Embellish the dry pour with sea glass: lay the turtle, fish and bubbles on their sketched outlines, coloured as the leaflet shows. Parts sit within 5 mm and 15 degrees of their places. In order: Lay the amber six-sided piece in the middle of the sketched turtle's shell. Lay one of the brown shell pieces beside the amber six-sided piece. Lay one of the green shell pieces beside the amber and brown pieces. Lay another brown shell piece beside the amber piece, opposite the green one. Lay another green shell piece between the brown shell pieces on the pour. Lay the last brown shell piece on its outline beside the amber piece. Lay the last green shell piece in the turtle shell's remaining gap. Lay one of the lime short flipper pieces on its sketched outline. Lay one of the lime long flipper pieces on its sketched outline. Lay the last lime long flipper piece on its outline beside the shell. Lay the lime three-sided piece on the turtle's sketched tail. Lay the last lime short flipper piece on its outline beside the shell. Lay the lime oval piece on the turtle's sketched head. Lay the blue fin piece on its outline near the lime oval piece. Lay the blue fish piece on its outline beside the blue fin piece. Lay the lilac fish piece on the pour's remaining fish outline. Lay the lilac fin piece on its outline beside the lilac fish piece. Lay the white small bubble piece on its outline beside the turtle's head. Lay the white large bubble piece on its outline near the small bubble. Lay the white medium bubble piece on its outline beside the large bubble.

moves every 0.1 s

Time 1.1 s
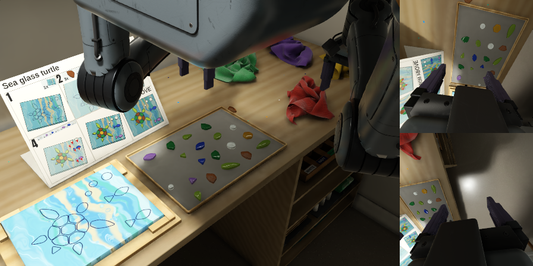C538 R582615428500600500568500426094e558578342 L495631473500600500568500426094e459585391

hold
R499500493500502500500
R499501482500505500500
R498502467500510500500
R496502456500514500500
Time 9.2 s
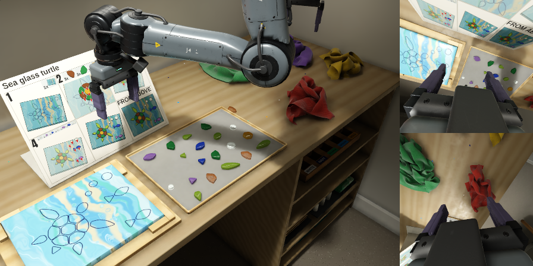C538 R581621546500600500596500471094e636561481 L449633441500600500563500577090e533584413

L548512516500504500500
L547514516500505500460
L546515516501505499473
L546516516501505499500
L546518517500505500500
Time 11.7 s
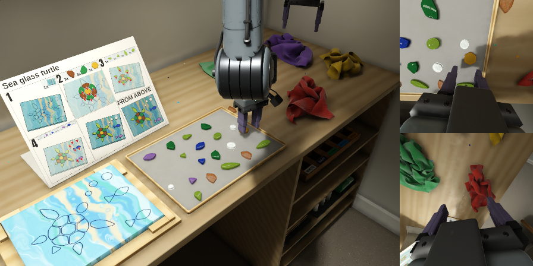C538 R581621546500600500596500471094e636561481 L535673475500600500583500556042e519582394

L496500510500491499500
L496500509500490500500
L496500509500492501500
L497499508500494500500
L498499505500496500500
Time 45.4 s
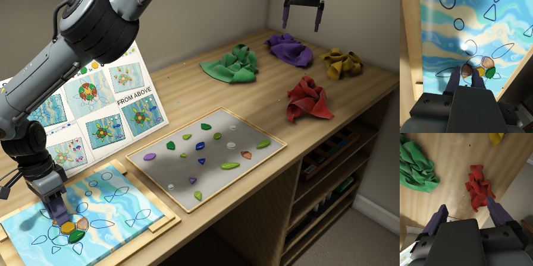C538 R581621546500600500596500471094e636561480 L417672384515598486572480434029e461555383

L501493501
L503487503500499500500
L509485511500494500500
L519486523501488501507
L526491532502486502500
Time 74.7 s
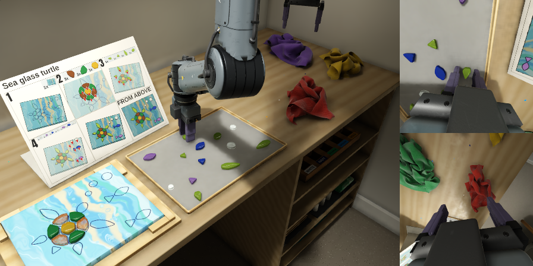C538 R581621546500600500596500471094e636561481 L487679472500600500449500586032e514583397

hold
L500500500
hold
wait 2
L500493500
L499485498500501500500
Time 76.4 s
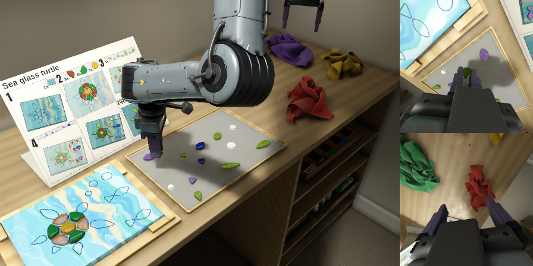C538 R581621546500600500596500471094e636561480 L467665433500600500512500599018e513573374

L476500457500518500500
L476500456500518500500
L476500456500518500500
L476500456500518500500
L476500456500518500500
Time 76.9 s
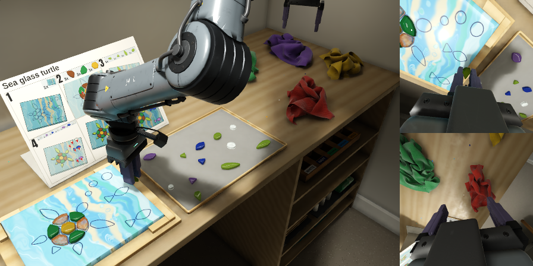C538 R581621546500600500596500471094e636561480 L455665408500600500545500589018e502561360

L475500456500518500500
L476500456499518500500
L476500456499518500500
L476501457500518500500
L475502457500518500500
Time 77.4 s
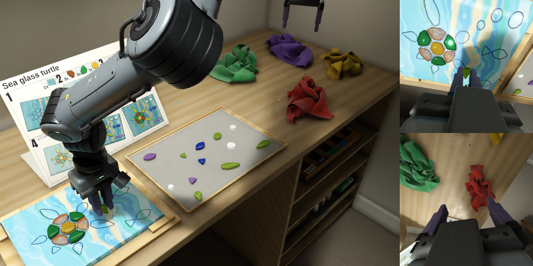C538 R581621546500600500596500471094e636561480 L443666386500600500571500571018e492549353

L476503457500518500500
L477504459500517500500
L482504467500514501500
L488503477500510501500
L495502488500505500500
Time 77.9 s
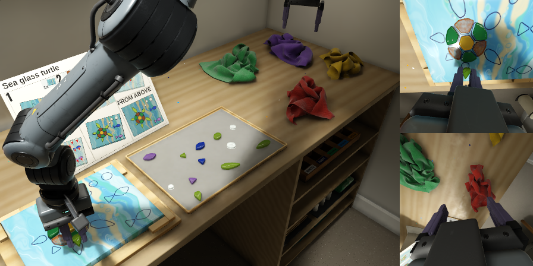C538 R581621546500600500596500471094e636561480 L433668365500600500588500547018e484545353

hold
L500500501499500500500
hold
L500500500500500500500
hold
L500501500
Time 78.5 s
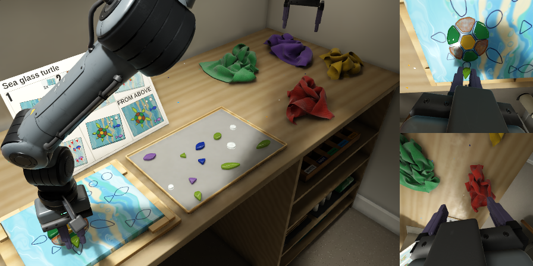C538 R581621546500600500596500471094e636561480 L432668365500600500589500546018e484545354

L500506500
L500511501
L500512501
L499510501500500500510
L500506500500500500507
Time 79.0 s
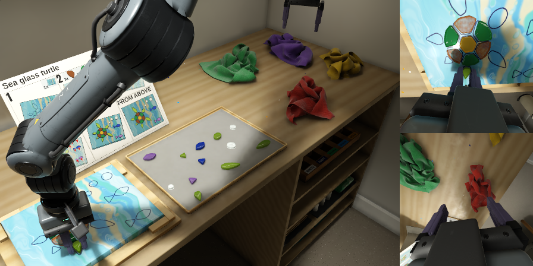C538 R581621546500600500596500471094e636561481 L432673365500600500589500546018e483549357

L500502500
hold
hold
L500500500
hold
hold
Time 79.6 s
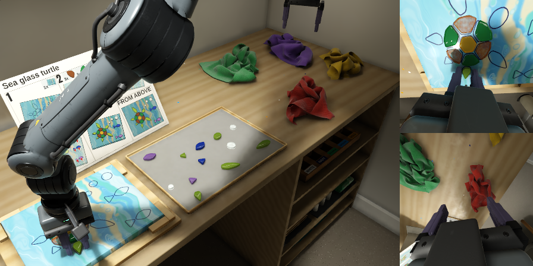C538 R581621546500600500596500471094e636561480 L432673365500600500589500546025e483549357

L500494500
L502487502500499500500
L512482509500493500500
L523484518500487500511
L533490525500484500500
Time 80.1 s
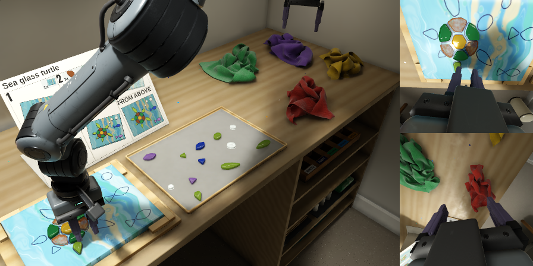C538 R581621546500600500596500471094e636561480 L439666371500600499582500558025e487544351

L538496530500484500500
L540499532501484500500
L540500532501484500500
L540500531500484500500
L540501532500484500500
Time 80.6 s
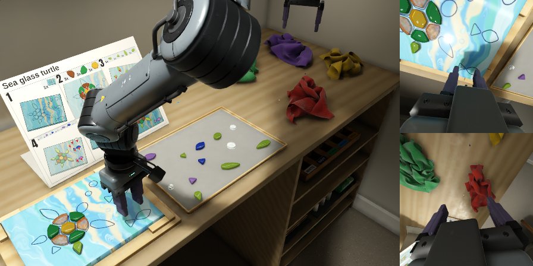C538 R581621546500600500596500471094e636561481 L461665389500600500560500580036e503547349

L540501532500484500500e527510503
L540500532500484500500
L540500532500484500500
L541501532501484499500
L540500532501484500500
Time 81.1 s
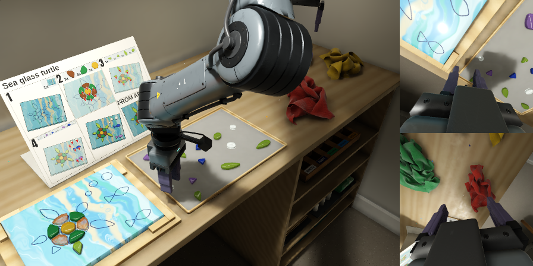C538 R581621546500600500596500471094e636561480 L480665406500600500535500594036e519553352

L539500531500484500500
L540501531500484500500
L539501532500484500500e522507510
L539504531500484500500
L539508531500484500500
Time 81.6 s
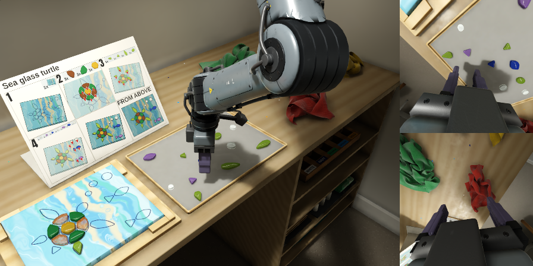C538 R581621546500600500596500471094e636561481 L504667425500600500501500600036e533558359

L539512530500484500500
L535514528500485501500
L527512522500488501500
L519509515500491500500
L509505508500495500500
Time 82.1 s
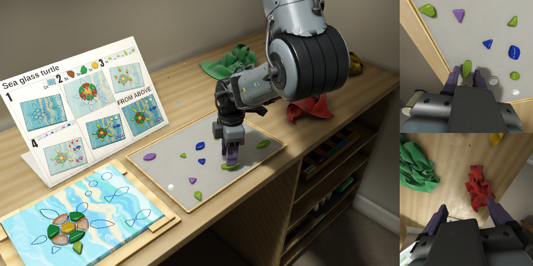C538 R581621546500600500596500471094e636561481 L519673438500600500478501598036e538564368

hold
hold
hold
L500508499500501500500
L500515499500503500500
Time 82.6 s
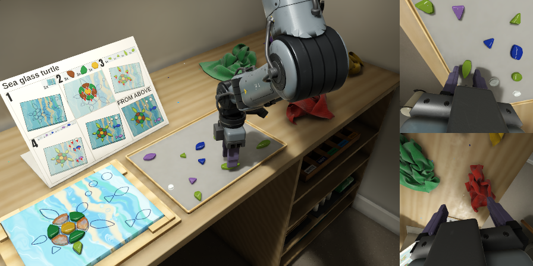C538 R581621546500600500596500471094e636561481 L519674438500600499479501598036e539565369

L500514500
L501510500
L501505500
hold
hold
L500500500500500500473
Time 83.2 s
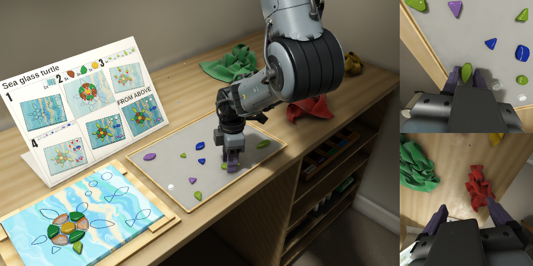C538 R581621546500600500596500471094e636561481 L519679438500600500481500598036e538567371

L500501500
hold
hold
hold
hold
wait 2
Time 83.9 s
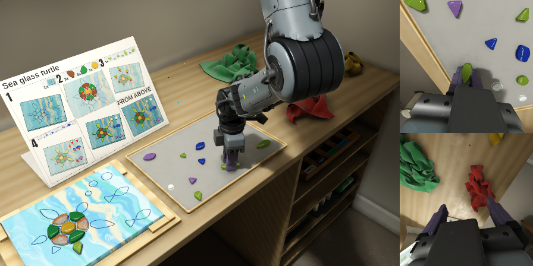C538 R581621546500600500596500471094e636561481 L519679438500600500481500598022e538567371

L500493500e497497495
L499485499e496494490
L493477495500501500500
L486472490500502500500
L475475483500503500500
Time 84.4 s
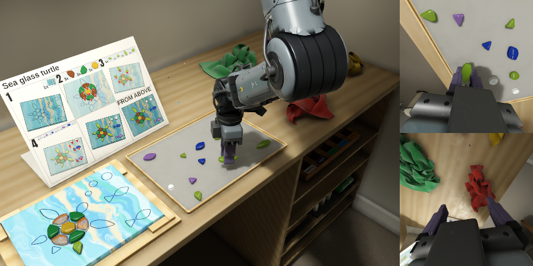C538 R581621546500600500596500471094e636561481 L516670436500600500482500598022e537563365

L465484477500503500500
L460493474500503500500e508492495
L460498472500503500500e505498500
L460500472500502500500e501502502
L460500472500502500500e496505504
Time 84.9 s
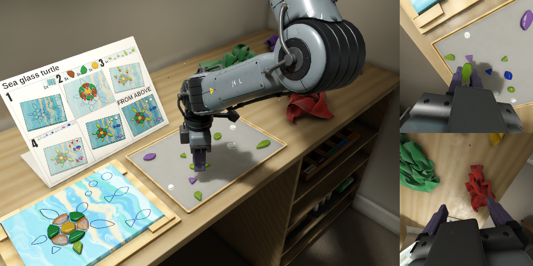C538 R581621546500600500596500471094e636561481 L497665422500600500487500599022e540559362

L459500472500503500500e490507504
L459500473500503500500e484508503
L459500473500503500500e479508502
L459500472499503500500e476506500
L459500472e473505499
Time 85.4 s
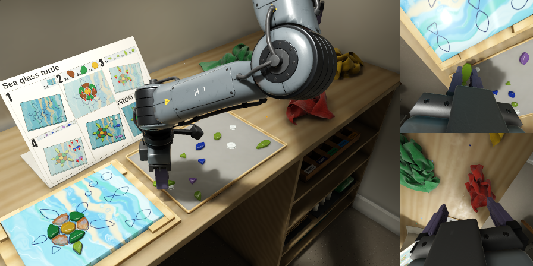C538 R581621546500600500596500471094e636561481 L473665405500600500493500600022e531563363

L459500472500502500500
L459501473500503500500
L459502473500503500500
L459504473500503500500
L461504473500503500500
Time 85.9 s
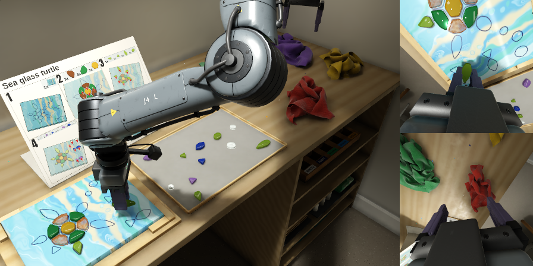C538 R581621546500600500596500471094e636561481 L451667389500600500498500600022e514564362

L469503479
L479503486499501500500
L490502493499501500500
hold
hold
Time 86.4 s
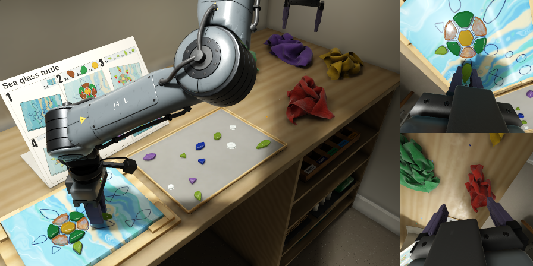C538 R581621546500600500596500471094e636561481 L441668382500600500500500600022e505563362

hold
L500506500
L500512499
L500512500
L500509500501500500510
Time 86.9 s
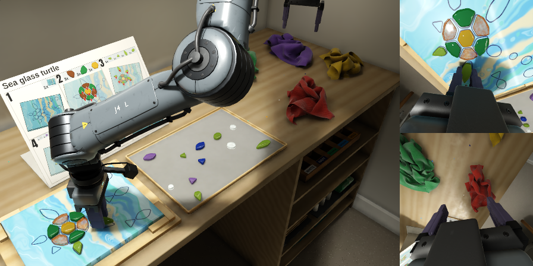C538 R581621546500600500596500471094e636561481 L441672382500600499500501600022e504565364

L500506501501500500507
L500503500
hold
hold
hold
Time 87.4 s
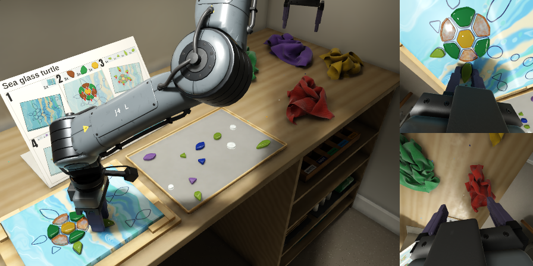C538 R581621546500600500596500471094e636561481 L441673382500600500500500600029e504565364

hold
hold
L500493500
L503487502
L512483508500497500500
L523484517500494500507
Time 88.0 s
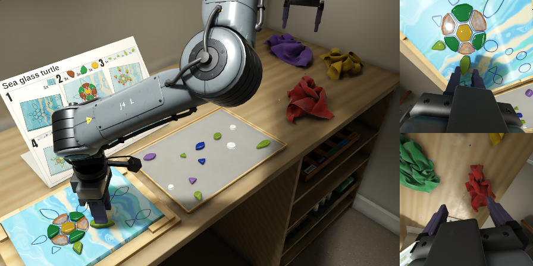C538 R581621546500600500596500471094e636561481 L445667384500600500497500600029e507564363

L533490524500493500500
L538496528500493500500
L540499530500493500500
L540500530500493500500
L540500529500493500500
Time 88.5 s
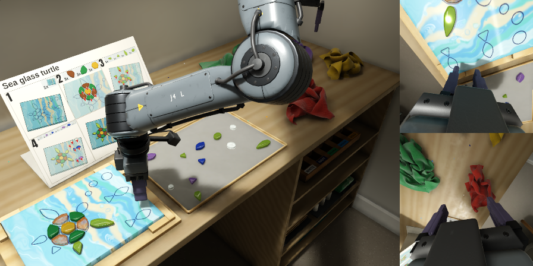C538 R581621546500600500596500471094e636561481 L465665400500600500484500599036e525565365

L541501529500493500500
L541501529500493500500
L540500530500493500500e524494502
L540500530501494500500
L540500529501494500500
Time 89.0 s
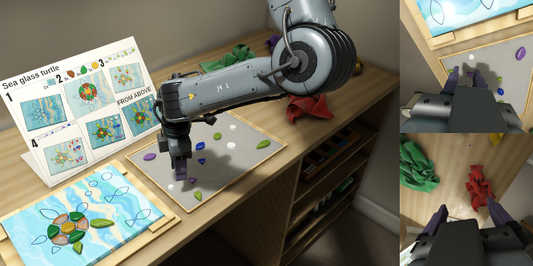C538 R581621546500600500596500471094e636561481 L487665417500600500471500596036e540563367

L540500528500493500500
L540500529500493500500e504494495
L540500530500493500500e496497495
L539500529500493500500
L539500529500493500500
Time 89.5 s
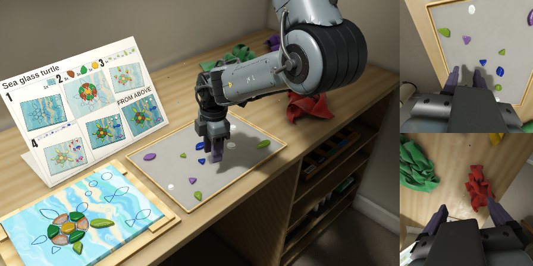C538 R581621546500600500596500471094e636561481 L507665433501600500460500591036e542561366

L540500528500493501500
L540500528500493501500
L540501528500493500500
L539505529500493500500e498518522
L539509529500493500500e503518527
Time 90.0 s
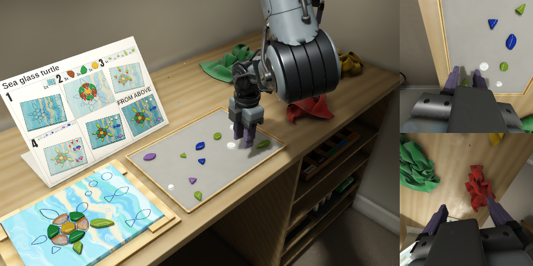C538 R581621546500600500596500471094e636561481 L531667451500600500447500585036e538568373

L538512529500493500500e511515531
L537513527500493500500e516512532
L529512521500495500500e515508526
L520509514500496500500e511504518
L510504507
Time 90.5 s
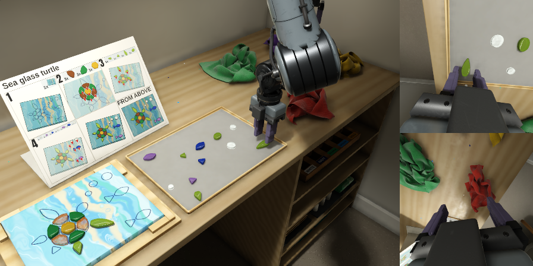C538 R581621546500600500596500471094e636561481 L546673463500600500438500579036e544574388

hold
hold
hold
L500508499
L500516499
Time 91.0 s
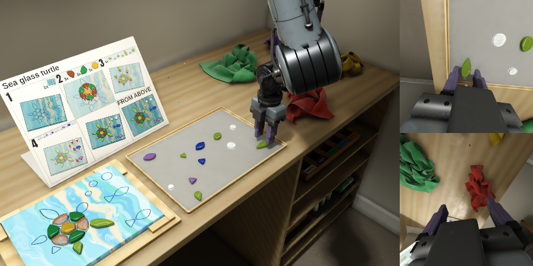C538 R581621546500600500596500471094e636561480 L546675462500600500438500579036e545574389

L500515500
L500510500500500500473
L500505500
hold
hold
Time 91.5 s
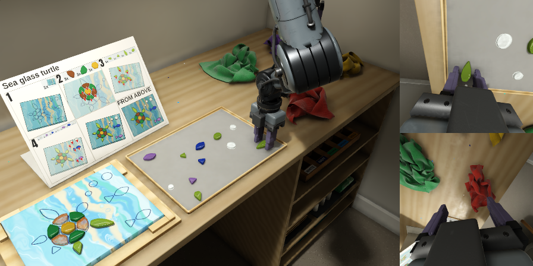C538 R581621546500600500596500471094e636561480 L546679463500600500438500579036e546574391

hold
hold
L500501500
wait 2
L500494500
L499486499500501500500
